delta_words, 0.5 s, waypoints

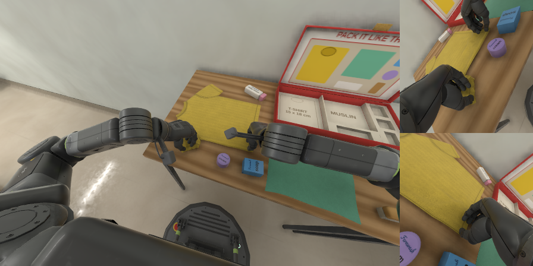R 167 436 238, 0 100 0, 23 0 97, 17, tips 15 31 124, 21 63 125, 4 63 125, -12 63 122, -28 66 110. L -64 436 236, 0 100 0, -78 0 -62, 17, tips 15 -31 125, 21 -63 125, 4 -63 125, -12 -64 122, -28 -66 109. Base. Camera 455, -3 83 56, 100 4 0

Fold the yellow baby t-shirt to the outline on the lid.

R down 6 tipaway 0 open 1t500501500i500500500m500500500r500501500l500500500 L down 6 close 1t500500500i500500500m500500500r500499500l500500500 B500500500
